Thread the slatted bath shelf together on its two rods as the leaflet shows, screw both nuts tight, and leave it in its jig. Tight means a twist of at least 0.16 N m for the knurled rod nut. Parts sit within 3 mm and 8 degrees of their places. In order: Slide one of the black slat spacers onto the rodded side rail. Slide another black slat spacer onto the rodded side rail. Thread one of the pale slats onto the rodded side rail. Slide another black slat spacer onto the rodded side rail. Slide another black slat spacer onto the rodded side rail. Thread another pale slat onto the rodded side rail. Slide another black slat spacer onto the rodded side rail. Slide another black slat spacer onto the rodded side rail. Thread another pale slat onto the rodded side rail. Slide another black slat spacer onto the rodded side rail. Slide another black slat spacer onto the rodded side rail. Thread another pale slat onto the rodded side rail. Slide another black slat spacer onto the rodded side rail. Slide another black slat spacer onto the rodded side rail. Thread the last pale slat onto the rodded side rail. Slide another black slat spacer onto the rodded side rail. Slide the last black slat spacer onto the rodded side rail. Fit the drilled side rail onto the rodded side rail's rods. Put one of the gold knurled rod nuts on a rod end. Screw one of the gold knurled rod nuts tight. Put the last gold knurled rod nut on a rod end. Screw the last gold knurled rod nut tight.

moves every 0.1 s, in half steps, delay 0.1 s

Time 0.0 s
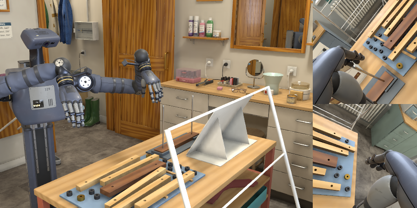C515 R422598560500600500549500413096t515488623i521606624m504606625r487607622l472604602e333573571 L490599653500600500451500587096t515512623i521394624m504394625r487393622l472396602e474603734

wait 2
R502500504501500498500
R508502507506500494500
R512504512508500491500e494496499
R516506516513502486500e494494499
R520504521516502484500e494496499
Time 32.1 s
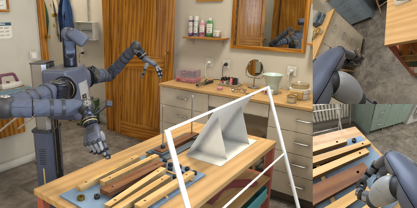C515 R453632567544590500501500400007t515531624i515562625m507545563r490541557l479541551e358588563 L493599795500600500401500515096t515512623i521394624m504394625r487393622l472396602e419603833

R571442597502474501500r500501499l500501499
R569442596502476501500
R569442596500476500500
R569442596500474500500e622488502 Le500498500
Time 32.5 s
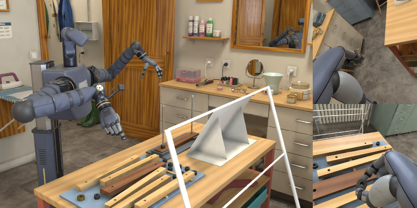C515 R468620587543590508519500402007t515531624i515562625m507545563r490542556l478542551e382589560 L493599795500600500401500515096t515512623i521394624m504394625r487393622l472396602e419603833

R569442596500474500500e620480512
R569440596501476498500e619474523
R570442599501476498500e616476531
R571444597500474500500e608472537
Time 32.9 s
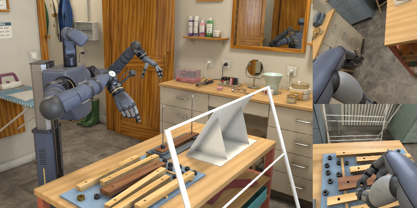C515 R482607608541590516537500407007t515531624i515562625m507545563r490542556l478542550e408584564 L493599795500600500401500515096t515512623i521394624m504394625r487393622l472396602e419603833

R573450598500472500500e602470548
R574460599501474498500e596476554
R579470599501476498500e592478561
R582482601501476498500e586484564
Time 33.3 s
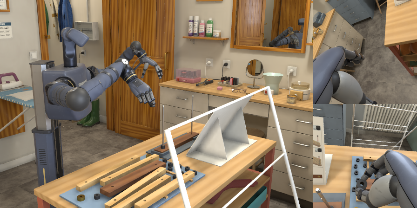C515 R498598630537590523554500416007t515531624i515562625m507545563r490542556l478542550e429579576 L493599795500600500401500515096t515512623i521394624m504394625r487393622l472396602e419603833

R585492600501476498500e580488570
R586498599501476498500e573492573
R586498599501476498500
R586500599501476498500
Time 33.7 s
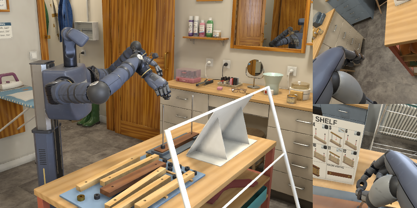C515 R516596651532590530568500426007t515531624i515562625m507545563r490542556l478542550e446576592 L493599795500600500401500515096t515512623i521394624m504394625r487393622l472396602e419603833

R586502599501476498500
R585502596501474498500
R581504591499476497500e541494584
R569506580499486497500
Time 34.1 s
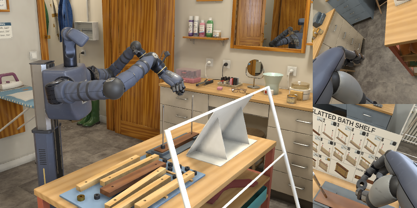C515 R534596673525590535580501440007t515531624i515562625m507545563r490542556l478542550e457576610 L493599795500600500401500515096t515512623i521394624m504394625r487393622l472396602e419603833

R555508564
R541508545
R528508528
R515504511
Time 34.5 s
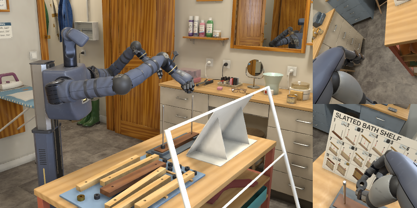C515 R544597686524590535583500444007t515531624i515562625m507545563r490542556l478542550e461576624 L493599796500600500401500515096t515512623i521394624m504394625r487393622l472396602e419603833

hold
hold
hold
R505504507
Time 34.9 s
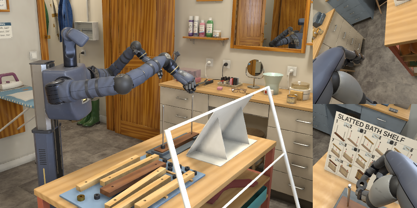C515 R545598687525590536582500443007t515531624i515562625m507545563r490542556l478542550e461576624 L493599795500600500401500515096t515512623i521394624m504394625r487393622l472396602e419603833

R512508516
R515510522
R513508521
R510506515
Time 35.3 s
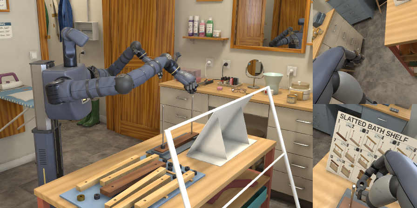C515 R548599690525590536582500443007t515531624i515562625m507545563r490542556l478542550e462577629 L493599795500600500401500515096t515512623i521394624m504394625r487393622l472396602e419603833

R507506508
R502506504
R500506500
R500508500
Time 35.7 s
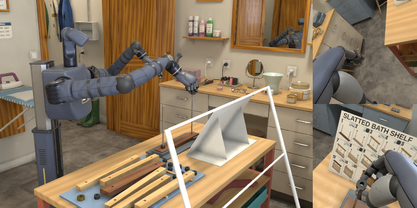C515 R549601692525590536582500443007t515531624i515562625m507545563r490542556l478542550e463578631 L493599795500600500401500515096t515512623i521394624m504394625r487393622l472396602e419603833

R500510500
R500516500
R499524497
R498538499
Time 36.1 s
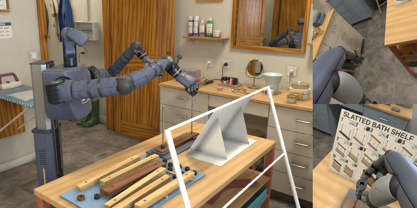C515 R549604692525590536582500443007t515531624i515562625m507545563r490542556l478542550e463580630 L493599795500600500401500515096t515512623i521394624m504394625r487393622l472396602e419603833

R500552500e501522491
R500570500e502530492
R501582498t502513496r500501500e500540488
R500590500e501546491
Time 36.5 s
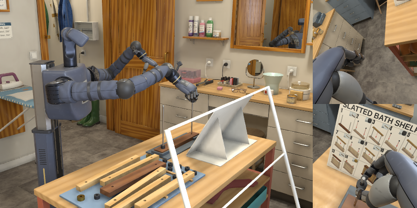C515 R549616692525590536582500443007t515531624i515562625m507545563r490542556l478542550e463586628 L493599795500600500401500515096t515512623i521394624m504394625r487393622l472396602e419603833

R501592498e500546496
R500592500
R498594499
R500590500
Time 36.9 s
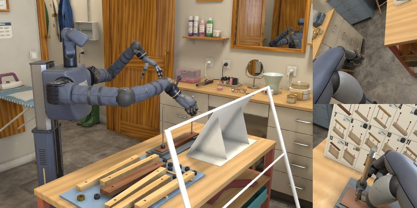C515 R549636692525590536582500443007t516531624i515562625m507545563r490543556l478542550e463597628 L493599795500600500401500515096t515512623i521394624m504394625r487393622l472396602e419603833

R500586500
R500574500e496534507
R498560499e495526504
R498542499e499518506
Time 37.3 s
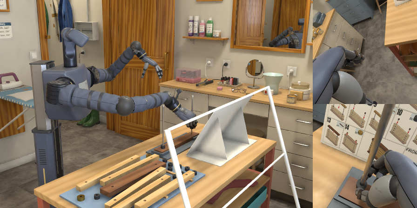C515 R549653692525590536582500443007t516531624i515562625m507545563r490543556l478542550e462605629 L493599795500600500401500515096t515512623i521394624m504394625r487393622l472396602e419603833

R500528500t501510497i501491497
R501514498t500503499i500497499
Rt500499500i500501500
Rt500498500i500502500
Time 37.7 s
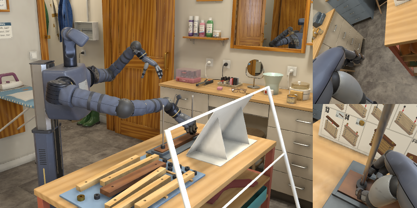C515 R549658692525590536582500443008t516531624i515562625m507545563r490543556l478542550e462606629 L493599795500600500401500515096t515512623i521394624m504394625r487393622l472396602e419603833

Rt500497500i500503500
Rt500496500i500504500
Rt500495500i500506500m500498503r500500503l500498503
Rt500496500m499498507r500499504l500499503
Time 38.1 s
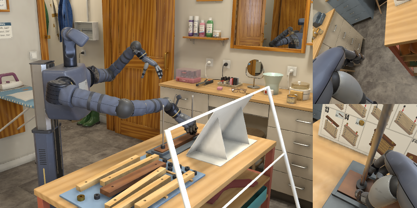C515 R549658692525590536582500443013t515527624i515566625m507545563r490543556l478542550e462606629 L493599795500600500401500515096t515512623i521394624m504394625r487393622l472396602e419603833

Rt500497500m499498508r500498507l501498506
Rm499500506r500499504l501499503
R498498499i500501500m500501504r499501503l500500502
R491486488m500500502r500500502l500500502
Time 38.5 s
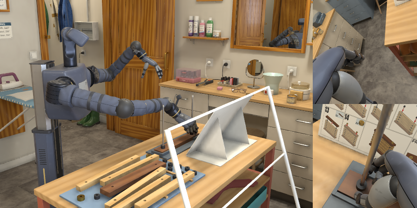C515 R549658692525590536582500443018t515524624i515570625m506543571r490541562l479539556e462606629 L493599795500600500401500515096t515512623i521394624m504394625r487393622l472396602e419603833

R482470476m500500502r500500502
R478464466m500500502
R479466469m500501501r500499501l500500502
R488480481r500499501
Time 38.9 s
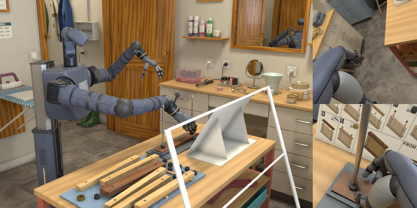C515 R546652687525590536582500443018t515523624i515571625m506543574r490541564l478539558e460604621 L493599795500600500401500515096t515512623i521394624m504394625r487393622l472396602e419603833

R496492495r500499501
Rr500500501
hold
hold
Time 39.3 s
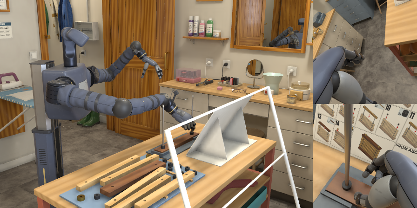C515 R545651685525590536582500443019t515523624i515571625m506544574r490540566l478539559e460603620 L493599796500600500401500515096t515512623i521394624m504394625r487393622l472396602e419603833

Rt500496501i500505501m500500504
Rt499485502i502516502m499505523
Rt500474501i504526501m498528544
Rt500470498i505528498m499551545
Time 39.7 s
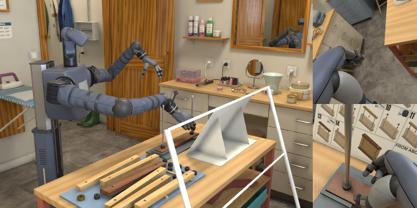C515 R545651685525590536582500443033t515515625i516582627m506544588r490541566l478539559e460603620 L493599795500600500401500515096t515512623i521394624m504394625r487393622l472396602e419603833

Rt500478497i506518497m501552527
Ri505509498m502537508
Rm502518500
hold
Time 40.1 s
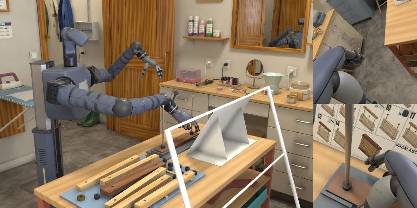C515 R545651685525590536582500443096t515489623i523605624m506601626r490541566l478539559e460603620 L493599795500600500401500515096t515512623i521394624m504394625r487393622l472396602e419603833

hold
R496482495t500513502i500489501m500492500
R493462489t500517501i500485501m500488500
R488440481i500486500m500488500e496462472
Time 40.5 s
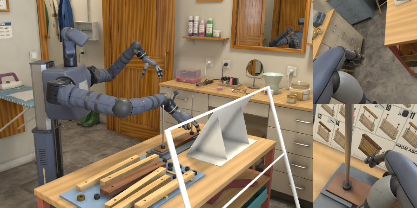C515 R544648685525590536582500443091t515494624i524599625m507601625r490541566l478539559e460602618 L493599795500600500401500515096t515512623i521394624m504394625r487393622l472396602e419603833

R481424477t500511500i500489500m500488500
R477402473t500514500i500488500m500488500
R472390468t500514500i500487500m500488500
R472382465t500512500i500488500m500488500e484438463
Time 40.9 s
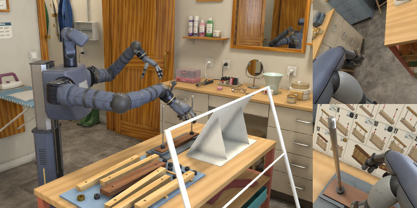C515 R540631680525590536582499443057t515512624i524583625m507585625r490541566l478539559e458592611 L493599795500600500401500515096t515512623i521394624m504394625r487393622l472396602e419603833

R472380465t500508500i500495500m500488500e482434467
R468380463t500502500i500495500m500495500
R462390455t500502500m500495500
R447418437495500504500t501501500m500499500
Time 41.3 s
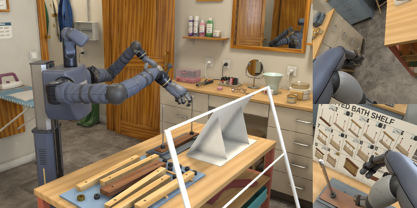C515 R533605672525590536582499443038t515521624i524574625m507574625r490541566l478539559e454579603 L493599795500600500401500515096t515512623i521394624m504394625r487393622l472396602e419603833

R430450418491502508500t501507499i500496500m500496499r500500498l501500499e454470436
R421476405488502509500t500502500i500499500m500499500r500499500l501500500e442480425
R418492402488502509500t500499500e438494424
R418502402487502511500r500500501e432502426
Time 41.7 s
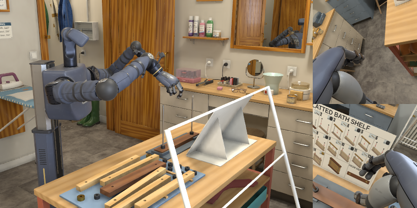C515 R519596654522593529582499442031t515525624i524570625m507571625r490540565l479539559e442575588 L493599795500600500401500515096t515512623i521394624m504394625r487393622l472396602e419603833

R423506402487502511500t500498500e430502434
R439514395487502511500e424508435
R457526387487502511500e427516443
R482542383487502511500e437526454
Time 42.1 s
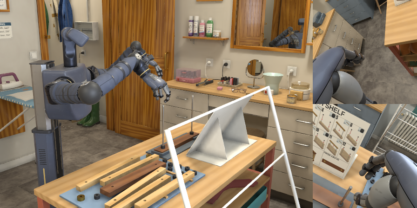C515 R504598632516597520581499441034t515522624i524571625m507571625r490540566l479539559e427577574 L493599796500600500401500515096t515512623i521394624m504394625r487393622l472396602e419603833

R500552384488504512500e447526464
R510556383487504511500e453522473
R514556385488502509500
R511554386488502509500
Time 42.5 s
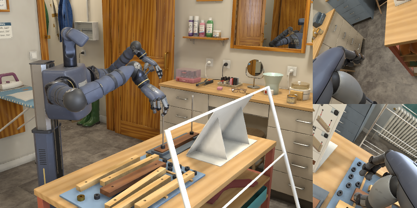C515 R503609607508599511580500439034t515522624i524571625m507571625r490540566l479539559e416583568 L493600795500600500401500515096t515512623i521394624m504394625r487393622l472396602e419603833

R509554385488502509500
R511554386486502508500
R512554384486504508500e483512493
R511554386488504509500e487508495
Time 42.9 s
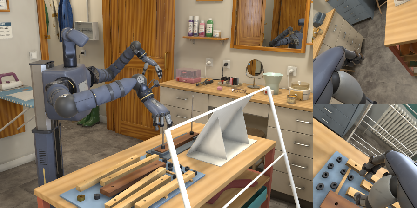C515 R506620582501600502579500438034t515522624i524571625m507571625r490540566l479539559e411587565 L493599795500600500401500515096t515512623i521394624m504394625r487393622l472396602e419603833

R511554386488502509500
R511556386488502509500
R513556387489502507500
R511564398489502507500
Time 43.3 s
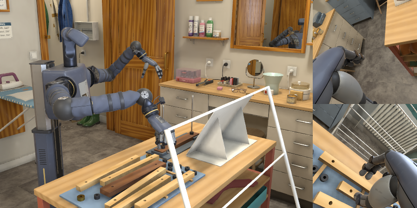C515 R508632557494600494578501437034t515522624i524571625m507571625r490540566l479539559e411590565 L493599795500600500401500515096t515512623i521394624m504394625r487393622l472396602e419603833

R509570413487502506500
R508572442491502504500
R505570471e513514505
R503556490e510512503
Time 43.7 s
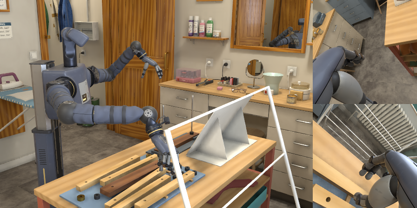C515 R509647541489599488577501436034t515522624i524571625m507571625r490540566l479539559e415594567 L493599795500600500401500515096t515512623i521394624m504394625r487393622l472396602e419603833

R501538498
R501520503
R500506500
hold
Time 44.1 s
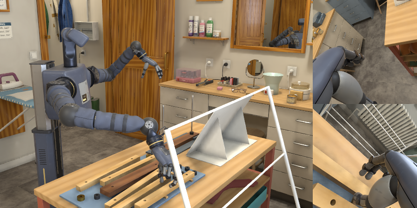C515 R509654540490599488577500436034t515522624i524571625m507571625r490540566l479539559e415595567 L493599795500600500401500515096t515512623i521394624m504394625r487393622l472396602e419603833

hold
R502514501
R503528502
R503530502
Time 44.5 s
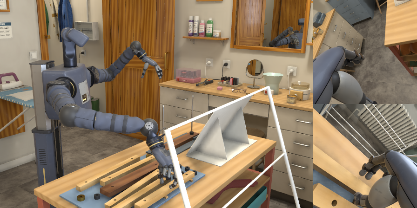C515 R510657540490599488577500436034t515522624i524571625m507571625r490540566l479539559e416596567 L493599795500600500401500515096t515512623i521394624m504394625r487393622l472396602e419603833

R503520499
R500510500
hold
hold
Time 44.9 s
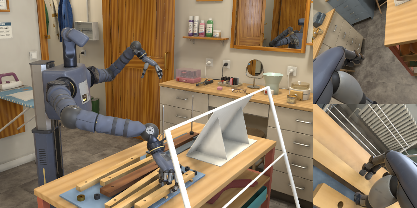C515 R510659540490599488577500436034t515522624i524571625m507571625r490540566l479539559e416598568 L493599795500600500401500515096t515512623i521394624m504394625r487393622l472396602e419603833

Rt500504500i500496500m500496500
Rt500505500i500495500m500495500
Ri500495500m500495500
Rt500499500i500495500m500495500
Ri500499500m500495500
